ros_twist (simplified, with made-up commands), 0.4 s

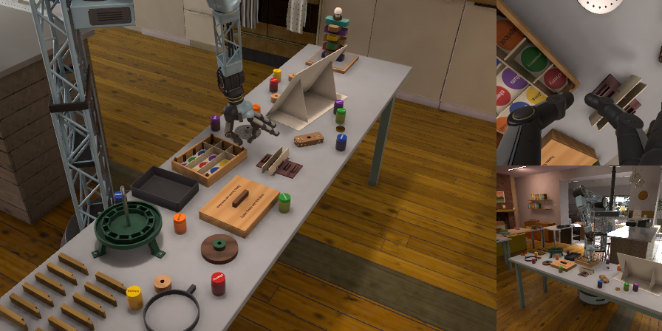R 538 -245 97, 19 -1 -98, 98 -5 19, 16, tips 0 -21 176, 30 125 157, 0 19 178, -30 125 157. Base. Camera 184 -1881 1194, 18 79 -59, 98 -21 1

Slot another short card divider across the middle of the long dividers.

twist: {linear: {x: 0.144, y: -0.058, z: -0.018}, angular: {x: 0.02, y: 0.03, z: -1.09}}
gripper: {position: 0.016}
thumb: {thumb_x: 0.000, thumb_y: 0.000, thumb_z: 0.000}
index: {index_x: 0.000, index_y: 0.000, index_z: 0.000}
middle: {middle_x: 0.000, middle_y: 0.000, middle_z: 0.000}
ring: {ring_x: 0.000, ring_y: 0.000, ring_z: 0.000}
cmd_vel: {linear: {x: 0.000, y: 0.000}, angular: {z: 0.000}}
